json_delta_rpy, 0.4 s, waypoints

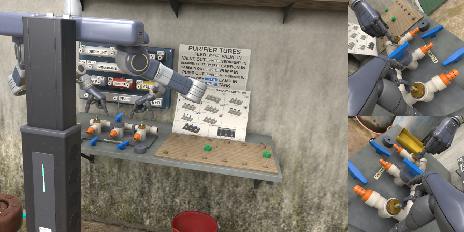R 490 -129 130, 0 0 -100, -2 100 0, 72, tips 15 -12 123, 16 105 124, 6 43 74, -10 41 66, -21 39 60. L 488 120 128, 0 0 -100, -1 100 0, 72, tips 15 12 123, 15 -106 124, 6 -43 74, -10 -40 66, -22 -39 59. Base. Camera -1054 -605 582, 95 19 -26, 21 -97 7

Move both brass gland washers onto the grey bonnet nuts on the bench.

{"right": {"position": {"x": 0.0, "y": 0.0, "z": -16.0}, "rotation": {"roll": 0.0, "pitch": 0.1, "yaw": 0.0}, "grip": 0.49, "thumb": {"thumb_x": 0.0, "thumb_y": 16.5, "thumb_z": 0.3}, "index": {"index_x": -0.6, "index_y": -18.4, "index_z": -2.7}, "middle": {"middle_x": 0.0, "middle_y": 0.1, "middle_z": 0.0}, "little": {"little_x": 0.2, "little_y": 0.0, "little_z": 0.1}}, "left": {"position": {"x": 0.0, "y": 0.0, "z": -16.0}, "grip": 0.52, "thumb": {"thumb_x": 0.5, "thumb_y": -17.1, "thumb_z": -0.7}, "index": {"index_x": 0.0, "index_y": 12.0, "index_z": 2.0}, "middle": {"middle_x": 0.0, "middle_y": 0.7, "middle_z": 0.8}, "ring": {"ring_x": 0.0, "ring_y": 0.0, "ring_z": 0.1}, "little": {"little_x": 0.4, "little_y": -0.2, "little_z": -0.8}}}
